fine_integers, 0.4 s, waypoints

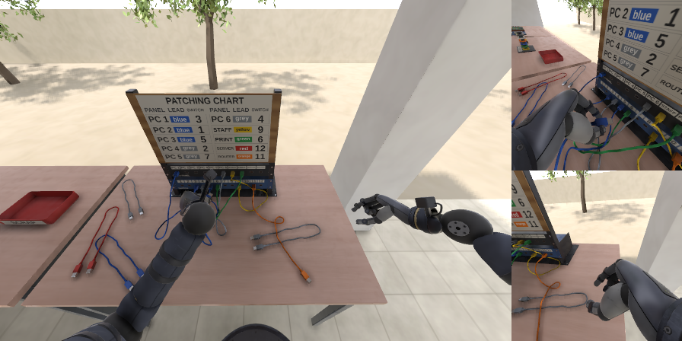R 450 -333 993, 9 64 -77, 99 -14 0, 18, tips 15 24 124, 15 70 125, 7 43 74, -10 40 66, -21 39 60. L 517 179 992, 62 -22 -76, -34 -94 0, 4, tips 15 -33 125, 18 -58 127, 7 -45 63, -10 -43 56, -22 -42 51. Base. Head 0 42. Camera 133 0 1472, 74 0 -67, 0 -100 0
45000,-33338,99342,-19564,-17015,-7104,1757,1482,2393,12399,1526,6963,12539,654,4337,7424,-961,4010,6619,-2101,3888,5987,51715,17921,99246,27921,-4926,10421,382,1511,-3278,12484,1789,-5805,12656,658,-4515,6263,-995,-4262,5586,-2194,-4203,5084,0,0,0,-7,7318

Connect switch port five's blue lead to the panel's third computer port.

45020,-33345,99310,-19564,-17014,-7099,1760,1491,2320,12434,1495,7015,12535,651,4346,7444,-975,4033,6546,-2124,3932,5953,58205,24790,100654,29369,-894,10671,0,1596,-4411,12098,1729,-4586,12235,655,-4497,6203,-1078,-4346,5588,-2126,-4122,5154,-1,0,-5,-10,7317
